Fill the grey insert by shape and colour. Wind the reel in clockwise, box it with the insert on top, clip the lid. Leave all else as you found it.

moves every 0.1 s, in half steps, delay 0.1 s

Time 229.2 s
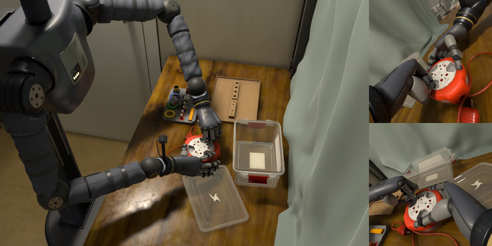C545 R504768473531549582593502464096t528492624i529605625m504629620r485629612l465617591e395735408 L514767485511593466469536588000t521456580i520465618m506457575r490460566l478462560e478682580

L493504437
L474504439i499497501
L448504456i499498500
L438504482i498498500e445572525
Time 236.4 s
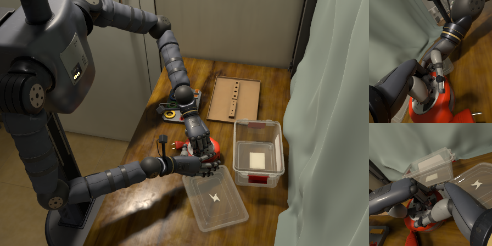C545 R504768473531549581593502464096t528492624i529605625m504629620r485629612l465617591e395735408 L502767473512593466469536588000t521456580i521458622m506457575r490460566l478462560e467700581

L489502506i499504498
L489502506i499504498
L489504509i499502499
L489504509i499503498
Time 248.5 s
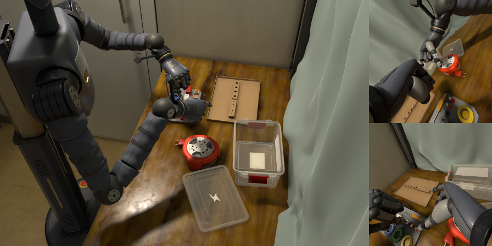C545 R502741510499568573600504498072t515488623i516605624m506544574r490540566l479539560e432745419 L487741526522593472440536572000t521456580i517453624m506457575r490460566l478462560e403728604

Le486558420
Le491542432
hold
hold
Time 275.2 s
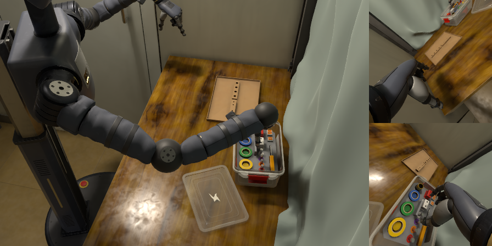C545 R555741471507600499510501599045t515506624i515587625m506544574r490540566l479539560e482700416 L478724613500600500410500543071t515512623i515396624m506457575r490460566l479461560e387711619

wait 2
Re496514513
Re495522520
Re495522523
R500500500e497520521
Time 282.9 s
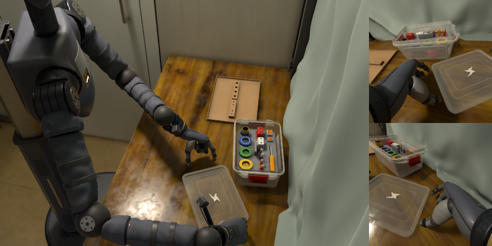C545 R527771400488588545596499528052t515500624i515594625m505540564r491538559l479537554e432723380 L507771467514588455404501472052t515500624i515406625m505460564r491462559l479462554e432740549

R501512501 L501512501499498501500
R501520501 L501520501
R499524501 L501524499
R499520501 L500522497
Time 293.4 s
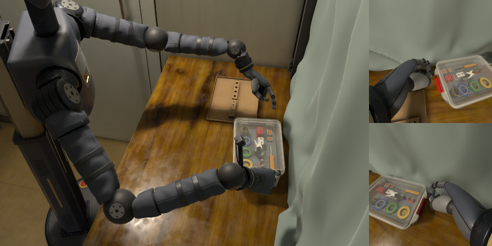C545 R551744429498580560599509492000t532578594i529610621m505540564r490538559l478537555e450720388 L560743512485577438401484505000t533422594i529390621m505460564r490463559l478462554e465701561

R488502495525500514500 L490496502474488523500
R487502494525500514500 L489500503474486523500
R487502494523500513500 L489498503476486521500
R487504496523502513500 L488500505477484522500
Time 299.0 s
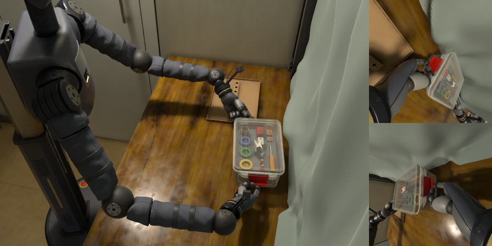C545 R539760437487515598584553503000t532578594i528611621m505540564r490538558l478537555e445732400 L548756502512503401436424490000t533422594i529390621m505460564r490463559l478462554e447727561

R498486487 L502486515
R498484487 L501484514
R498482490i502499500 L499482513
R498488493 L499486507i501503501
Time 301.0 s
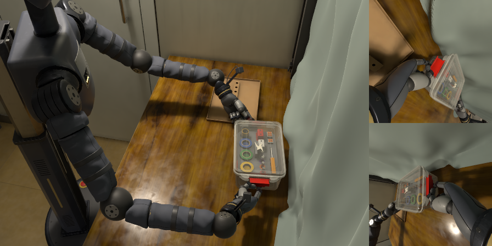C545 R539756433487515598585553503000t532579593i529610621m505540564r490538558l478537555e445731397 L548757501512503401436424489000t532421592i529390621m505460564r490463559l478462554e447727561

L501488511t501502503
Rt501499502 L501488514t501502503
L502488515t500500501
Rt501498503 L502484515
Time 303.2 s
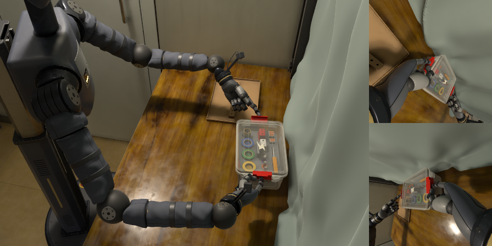C545 R539748434489516598584554500000t533578594i525618618m505540564r490538558l478537555e443730394 L549743505515505401436424487000t533422594i532384619m505460564r490463559l478462554e447725567

R500498527i507489505 L493506472i495507503
Ri507486506 Li494509504
Ri505483507 Li493509504
Ri505481507 Li492513505
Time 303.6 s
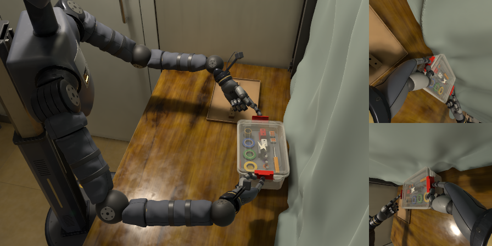C545 R539747435491517598584554498000t533578594i527622616m505540564r490538558l478537555e442730394 L549742503516505401435425485000t533422594i535384618m505460564r490463559l478462554e446725567

Ri505480507 Li490510504
Ri503482505 Li490504502
Ri502487503 Li492498500
Li492495499
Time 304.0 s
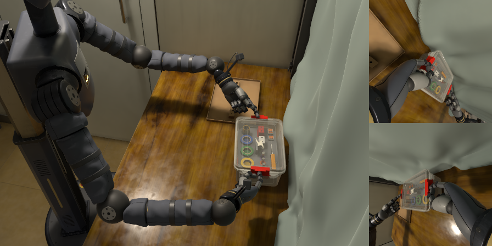C545 R539748437490516598584554500000t533578594i531608622m505540564r490538558l478537555e443730395 L548741501514504401434426488000t533422594i531401624m505460564r490463559l478462554e447725566

R501498511i501492502 L496514496i492493498
R501498514i501495501 L495514493i492491498
R499500516i501497501 L495516493i492490497
Li493489497
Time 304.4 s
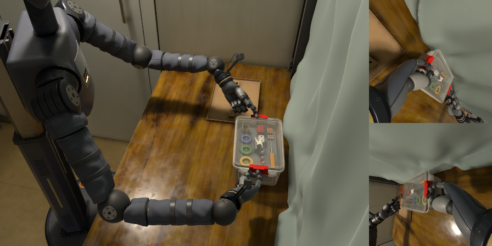C545 R539747437489515598585553501000t533578594i532601623m505540564r490538558l478537555e443730395 L548741501513504401434425489000t533422594i528402625m505460564r490463559l478462554e447725566

Ri500499501 Li494488496
Ri500500501 L496520496i494487496
Ri499500501 Li494486495
R502502513i498499501 Li495485494
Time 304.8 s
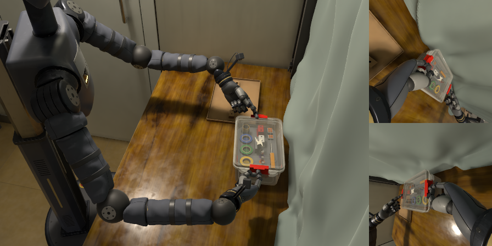C545 R539747437489515598585553501000t533578594i531605623m505540564r490538558l478537555e443730395 L548741500513504401434426489000t533422594i527399624m505460564r490463559l478462554e447725566

Ri498497501 Li495484494
Ri498497501 Li495484493
R501504501 L501524511i495483493
R501504487i500498500 L503526527i495482492
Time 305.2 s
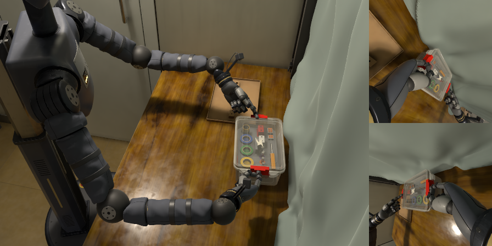C545 R539747437489515598585553501000t533578594i528607623m505540564r490538558l478537555e443730395 L548740500513504401434426489000t533422594i527397624m505460564r490463559l478462554e447725566

R500500473i500498500 L503524541i495484493
R498498466i501504498 L504520549i496483493
R498492463i501505498 L504512552i496481492
R498486460 L506506554i496480491
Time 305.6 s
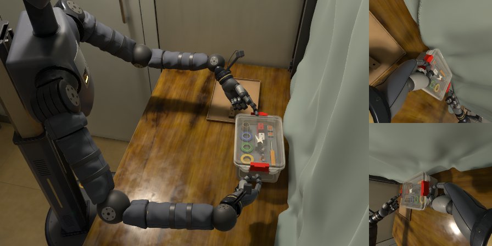C545 R538747432487515598585553503000t533578594i528605623m505540564r490538558l478537555e444729393 L548740505511502401434426491000t533422594i527397623m505460564r490463559l478462554e447725567

R498470452 L507488561i496479491
R496452442 L508468569i497481491
R496436442 L508444569
R495426452 L504426558i499493495
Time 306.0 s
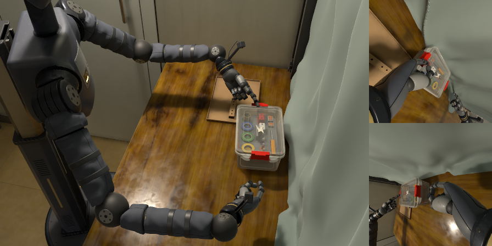C545 R537740421487515598585553503000t533578594i529609621m505540564r490538558l478537555e444725388 L549736516511503401436424490000t533422594i524380617m505460564r490463559l478462554e447722573

R495432466 L502432537i504509505
R498448479 L502448518i505515508
R498470490 L502468507i504514507e505484515
Li502508503
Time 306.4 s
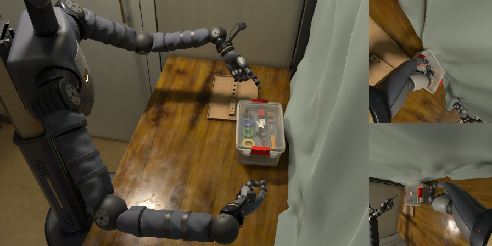C545 R536726414487515598585553503000t533578594i529609621m505540564r490538558l478537555e444719383 L550722525512503401436424490000t533422594i527382618m505460564r490463559l478462554e449717579

hold
hold
hold
hold
Lt500501501
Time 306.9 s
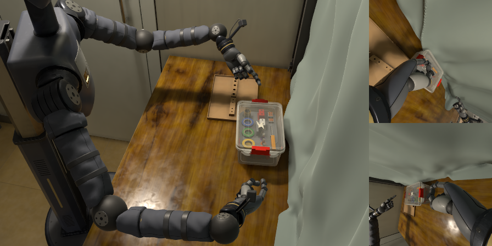C545 R536725413487515598585553503000t533578594i529609621m505540564r490538558l478537555e444719382 L550721525512503401436424490000t533422594i529390621m505460564r490463559l478462554e449716581

Lt499511512i498501501m500502508r500501502
Lt495532526i495502502m500494534r500503519l502504509
Lt490569530i493502502m499469555r498481554l501498535
Lt486575518i494505503m498435550r497445560l497468553
Lt487553505i497503502m499441527r497429540l490437539
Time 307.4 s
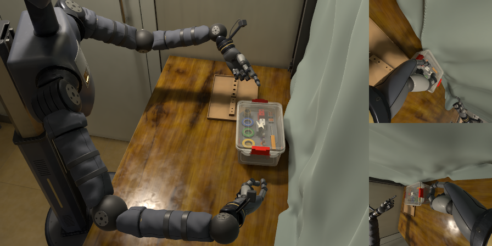C545 R536725413487515598585553503000t533578594i529609621m505540564r490538558l478537555e444719382 L550721525512503401436424490014t529453620i524391623m505455598r490466582l481466567e449716581

Lt491528496r499453511l493437513
Lt496513496m500487499l498465496
Lr500491498l501486494
Ll501494497
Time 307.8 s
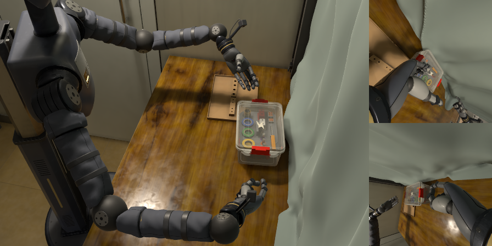C545 R536725413487515598585553503000t533578594i529609621m505540564r490538558l478537555e444719382 L550721525512503401436424490096t516508624i521395624m504396625r487401623l471401605e449716581

Lt500501500r500494499
hold
Rt500496505i499500500m500499502
Rt498479520i497499502m500498517r500497509l501499503
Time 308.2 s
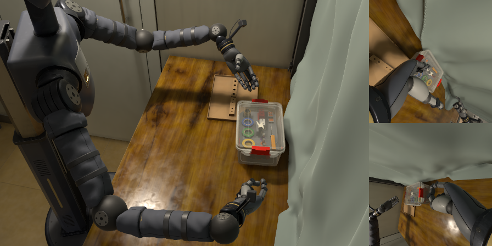C545 R536725413487515598585553503000t533578594i529609621m505540564r490538558l478537555e444719382 L550721525512503401436424490096t515513623i521395624m504394625r487393621l472395602e449716581

Rt491445532i494497503m500519549r499504539l502495519
Rt488429526i493496503m499549557r497534560l499513546
Rt485433509m499561541r498570551l493551549
Rt489457497m499544514r498565524l493567528
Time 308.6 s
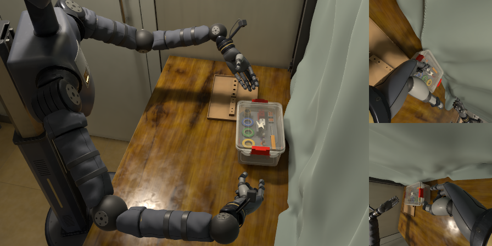C545 R536725413487515598585553503035t526531626i523608624m505555612r489541598l479533577e444719382 L550721525512503401436424490096t515512623i521395624m504394625r487393621l472395602e449716581

Rm500525501l496553502
Rm500512499r500512498l500521494
Rt499497499r500504499l500509495
hold
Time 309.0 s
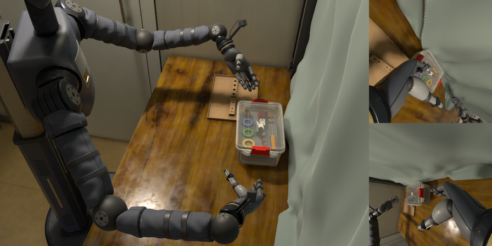C545 R536725413487515598585553503096t515489623i521604625m504604626r487605622l472600605e444719382 L550721525512503401436424490096t515512623i521395624m504394625r487393621l472395602e449716581

Rl499503499
Rl500501500
hold
hold
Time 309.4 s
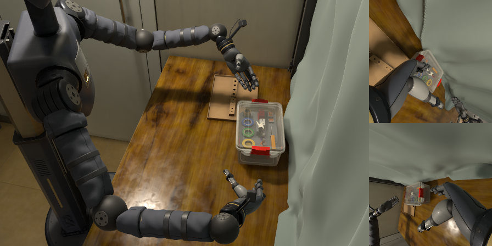C545 R536725413487515598585553503096t515488623i521604625m504606625r487607622l472604602e444719382 L550721525512503401436424490096t515512623i521395624m504394625r487393621l472395602e449716581

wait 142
Li500499500
Lt517492502i500493497m500497500
Lt547462497i502480490m500486497r499493498l499499499
Lt559431480i504473483m500471491r498484494l496496497
Lt538411460i505471477m500462482r496471484l492489492
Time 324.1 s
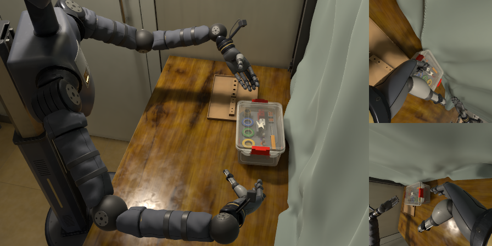C545 R536725413487515598585553503096t515488623i521604625m504606625r487607622l472604602e444719382 L550721525512503401436424490096t535502625i522387621m504389625r487392621l472395602e449716581

Lt497418454i504479481m501473485r496474482l490484486
Lt478448469i502488488m501486489r497481484l493489489
Lt485480489i500497496m500492493r499494495
Lt492497500i501502502m500504503r500501501l498497496
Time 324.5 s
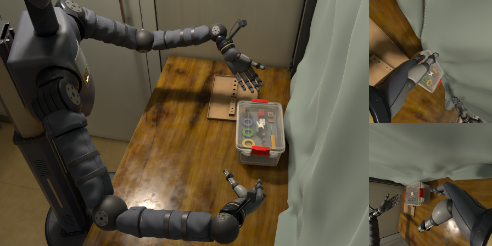C545 R536725413487515598585553503096t515488623i521604625m504606625r487607622l472604602e444719382 L550721525512503401436424490033t566404578i527359600m504352608r483361603l462381591e449716581

Lt495507510i502510509m500546521r501524516l500505504
Lt488513515i503517513m501597505r505577513l505542514
Lt480519515i502524515m501599457r507599474l514576493
Lt478515508i501516509m500561439r506573441l516571459
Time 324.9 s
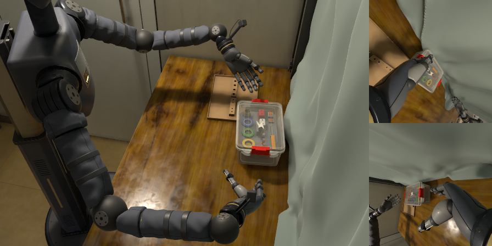C545 R536725413487515598585553503096t515488623i521604625m504606625r487607622l472604602e444719382 L550721525512503401436424490005t554406586i528371612m505399626r484390619l462393600e449716581

Lt486509502l517535450
Lt494503500i500502500
Lt499503501i500499499m500499496l499500490
Lt499502501r500500498
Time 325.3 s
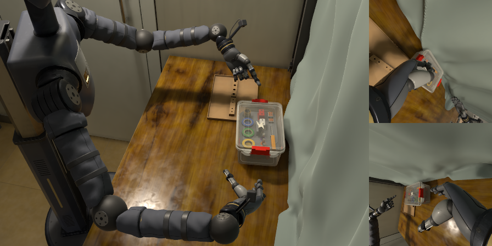C545 R536725413487515598585553503096t515488623i521604625m504606625r487607622l472604602e444719382 L550721525512503401436424490000t534420594i528392623m505460566r490463561l478463557e449716581

hold
hold
L502504504504504496500
L502512507509508490500
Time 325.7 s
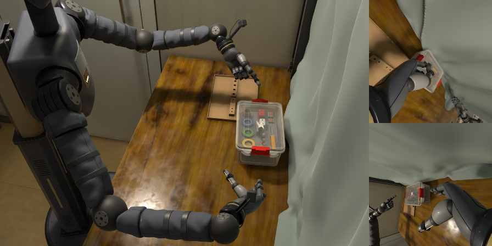C545 R536725413487515598585553503096t515488623i521604625m504606625r487607622l472604602e444719382 L550721525512503401436424490000t533422595i528394624m505459564r490463559l478463555e449716581

L503518508513514482500
L505524512517516478500
L504524514520518478500
L505524512521518476500
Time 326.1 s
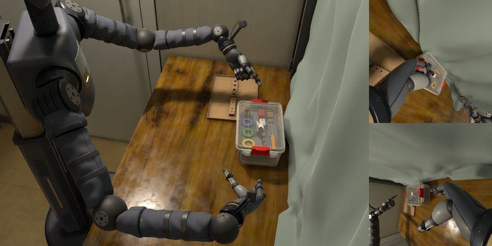C545 R536725413487515598585553503096t515488623i521604625m504606625r487607622l472604602e444719382 L551725528504512401427433489000t533422595i528394624m505459564r490463559l478463555e450715580

L505524512523516475500
L502526513523514475500
L502526513523514475500
L502528513524514476500
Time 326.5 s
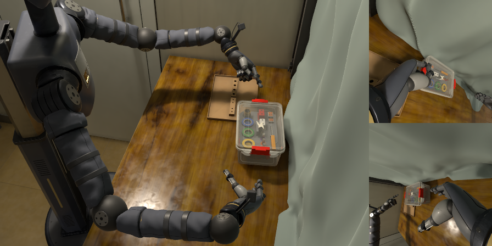C545 R536725413487515598585553503096t515488623i521604625m504606625r487607622l472604602e444719382 L551731530495529404414450489000t533422595i528394624m505459564r490463559l478463555e452713579

L502526513524512476500
L502524513523510475500
L502526513526510475500
L501526511526510475500
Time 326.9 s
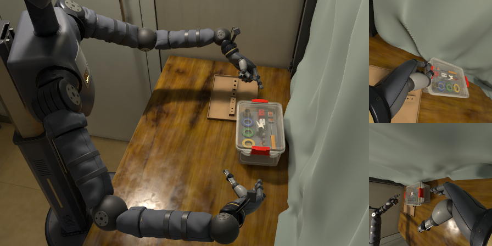C545 R536725413487515598585553503096t515488623i521604625m504606625r487607622l472604602e444719382 L552738534493547412406468491000t533422595i528394624m505459564r490463559l478463555e452714580

L501526511526508475500
L501530511526506475500
L499544510523504475500
L497564506519504479500
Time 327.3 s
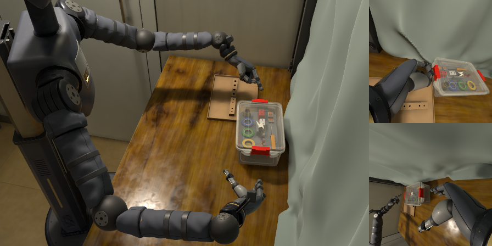C545 R536725413487515598585553503096t515488623i521604625m504606625r487607622l472604602e444719382 L552744536499564423401489493000t533422595i528394624m505459564r490463559l478463555e449716581

L497582497511502488500
L499594489
L497586473
L497562462
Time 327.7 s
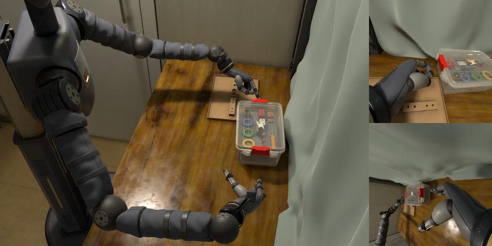C545 R536725413487515598585553503096t515488623i521604625m504606625r487607622l472604602e444719382 L552762536504571429400500494000t533422595i528394624m505459564r490463559l478463555e447721576

L495534461
L495512463
L496502472
L498500482
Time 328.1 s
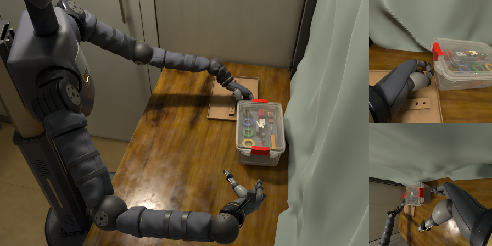C545 R536725413487515598585553503096t515488623i521604625m504606625r487607622l472604602e444719382 L551771528504570429400500494000t533422595i528394624m505459564r490463559l478463555e447724570

L498498485
L496500483
L495500476i501497498e499502501
L493500466i502497498
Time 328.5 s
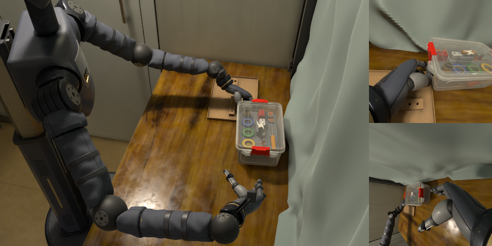C545 R536725413487515598585553503096t515488623i521604625m504606625r487607622l472604602e444719382 L551771525505571429400500493000t533422595i527393624m505459564r490463559l478463555e446725569

L492500461i502497497
R501500499 L494500456i503497497
L492500452i503498497
L492498452i503499497
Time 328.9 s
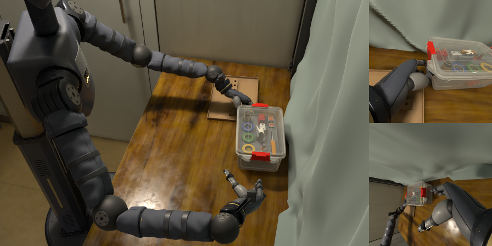C545 R537725413487515598585553503096t515488623i521604625m504606625r487607622l472604602e444719382 L550771517505571429400500493000t533422595i528390622m505459564r490463559l478463555e446726568

L492496455
L492498458i502498498
L492500461i502502500
L493498466i502503501
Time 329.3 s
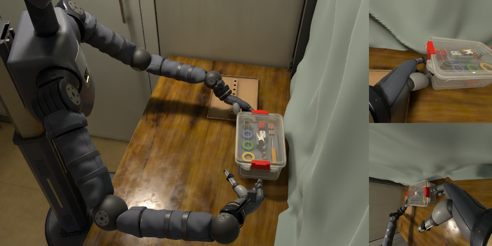C545 R537725413487515598585553503096t515488623i521604625m504606625r487607622l472604602e444719383 L548771508504571429400499493000t533422595i529387618m505459564r490463559l478463555e446727564

L494498473i502504502
L495500479i502503502
L497500489i502503502
hold
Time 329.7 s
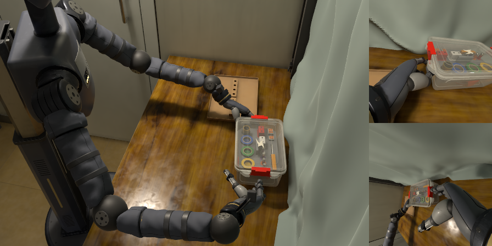C545 R537725413487515598585553503096t515488623i521604625m504606625r487607622l472604602e444719383 L547771502504570429400499493000t533422595i529389619m505459564r490463559l478463555e445728561

Li501503502
hold
Li501501501
Li500503502
hold
hold
L499500499
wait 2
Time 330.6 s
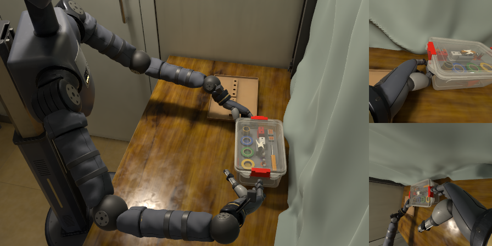C545 R537725413487515598585553503096t515488623i521604625m504606625r487607622l472604602e444719383 L547771501505570429400500493000t533422595i529390621m505459564r490463559l478463555e445728561

hold
hold
hold
Li501503501
hold
hold
hold
Li501504501
hold
hold
hold
Li501503500
hold
hold
Li501502501
hold
hold
hold
Li501503501
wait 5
Li500503502
hold
Li501502501
hold
Li501501500
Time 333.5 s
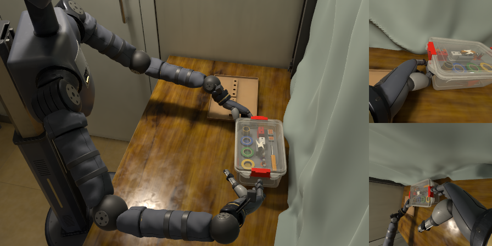C545 R537725413487515598585553503096t515488623i521604625m504606625r487607622l472604602e444719383 L547771501505570429400500493000t533422595i528391622m505459564r490463559l478463555e445728561

hold
Li501501500
hold
Li502501500
Li502500500
hold
hold
hold
hold
hold
hold
hold
hold
Li501500500
hold
hold
hold
hold
hold
hold
hold
hold
Li501499500
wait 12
Li501499499
hold
Li501500499
hold
Li501501500
hold
Li501502501
hold
Li500502501
hold
L499500501
L501500517i501502501
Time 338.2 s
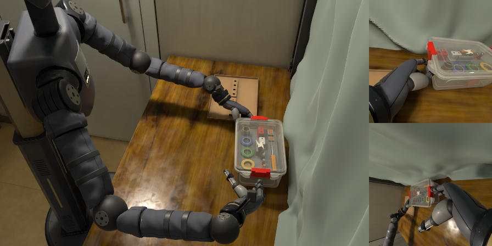C545 R537725413487515598585553503096t515488623i521604625m504606625r487607622l472604602e444719383 L547771501504570429400500493000t533422595i529390621m505459564r490463559l478463555e445728561

L503496538
L509484562i500499500
L509470576
L508440566
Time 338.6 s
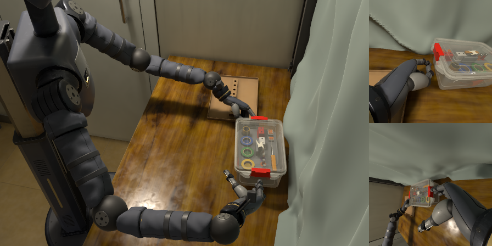C545 R537725413487515598585553503096t515488623i521604625m504606625r487607622l472604602e444719382 L548769509504571429400500494000t533422595i530391622m505459564r490463559l478463555e445728565

L502412545
L491402537e494478557
L475408542
L460418550
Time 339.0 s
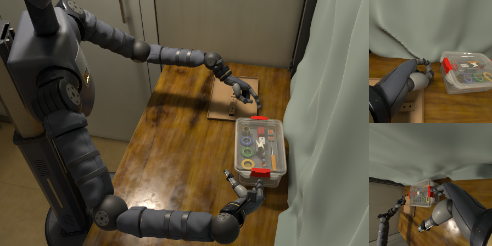C545 R537725413487515598585553503096t515488623i521604625m504606625r487607622l472604602e444719383 L548752521505571429400500493000t533422595i529390621m505459564r490463559l478463555e444724577

L450426552
L451438545
L461452535
L478472521
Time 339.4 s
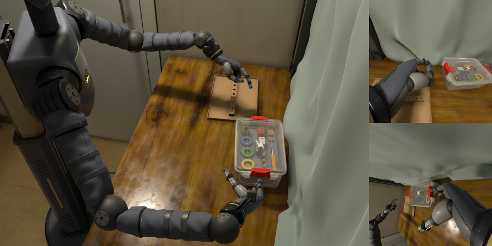C545 R536725413487515598585553503096t515488623i521604625m504606625r487607622l472604602e444719383 L538736531505571430400500493000t533422595i529390621m505459564r490463559l478463555e438721590

R500500500
L500500500
hold
hold
